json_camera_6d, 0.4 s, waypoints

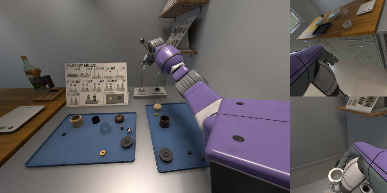R -12 -220 749, -56 49 67, 49 -45 75, 21, tips 15 22 124, 16 71 125, 6 45 63, -10 42 56. L -500 346 -176, 0 86 51, 78 32 -53, 96, tips 15 12 123, 21 -106 124, 4 -106 125, -13 -107 122. Base. Head -52 31. Camera 1343, 0 -86 -51
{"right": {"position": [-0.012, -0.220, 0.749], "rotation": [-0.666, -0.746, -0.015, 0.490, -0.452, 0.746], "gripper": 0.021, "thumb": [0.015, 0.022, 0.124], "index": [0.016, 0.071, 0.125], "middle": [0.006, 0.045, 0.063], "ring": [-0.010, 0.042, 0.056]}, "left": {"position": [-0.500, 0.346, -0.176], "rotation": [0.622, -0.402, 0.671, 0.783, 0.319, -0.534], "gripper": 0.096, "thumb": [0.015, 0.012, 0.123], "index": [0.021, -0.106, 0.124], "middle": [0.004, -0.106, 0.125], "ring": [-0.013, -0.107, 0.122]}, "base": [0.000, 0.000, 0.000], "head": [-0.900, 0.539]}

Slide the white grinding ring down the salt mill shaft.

{"right": {"position": [-0.023, -0.209, 0.787], "rotation": [-0.659, -0.752, 0.000, 0.518, -0.454, 0.725], "gripper": 0.006, "thumb": [0.016, 0.035, 0.122], "index": [0.017, 0.058, 0.122], "middle": [0.006, 0.044, 0.063], "ring": [-0.010, 0.042, 0.057]}, "left": {"position": [-0.500, 0.346, -0.176], "rotation": [0.622, -0.403, 0.671, 0.783, 0.320, -0.534], "gripper": 0.096, "thumb": [0.015, 0.012, 0.123], "index": [0.021, -0.106, 0.124], "middle": [0.004, -0.106, 0.125], "ring": [-0.013, -0.107, 0.122]}, "base": [0.000, 0.000, 0.000], "head": [-0.898, 0.539]}
